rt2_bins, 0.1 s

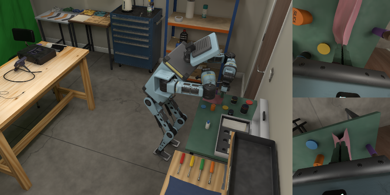R 292 104 897, 14 3 -99, -19 98 1, 2. L 435 127 896, -3 0 -100, -18 98 0, 2. Base. Camera 756 -1577 2192, -43 65 -63, 84 55 0

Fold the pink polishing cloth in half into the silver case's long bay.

0 130 128 137 128 127 129 255 130 128 136 128 127 129 255 128 128 128
